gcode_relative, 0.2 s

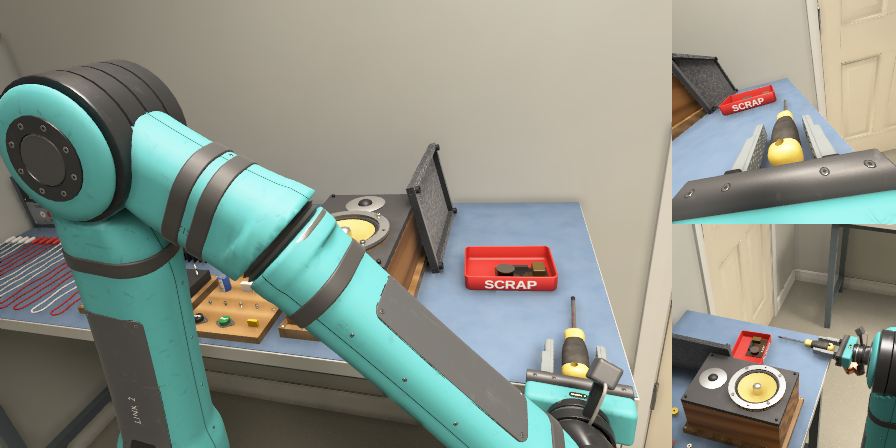R 303 -494 19, 100 -8 -6, -8 -100 0, 50. Camera -232 -413 476, 84 36 -42, 33 -93 -15

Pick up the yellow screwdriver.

G91 G1 X0.7 Y-0.3 Z-0.3
